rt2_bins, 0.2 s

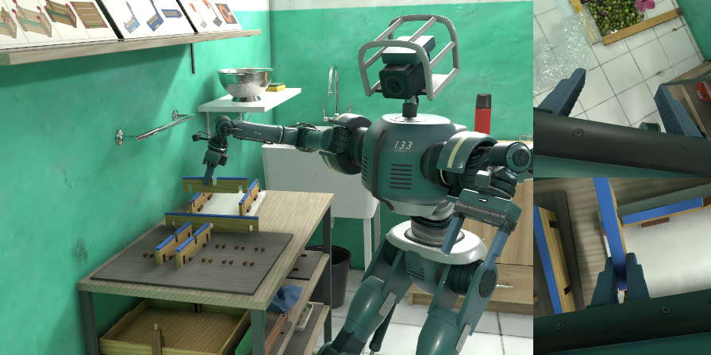R 265 -692 139, 23 -25 -94, -71 -70 1, 11. L 339 415 228, 55 -1 -83, -2 -100 1, 84. Base. Camera 1273 1058 681, -57 -78 -26, -80 59 -3

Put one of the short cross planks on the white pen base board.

0 128 127 121 128 128 128 254 128 128 128 128 128 128 60 128 128 128
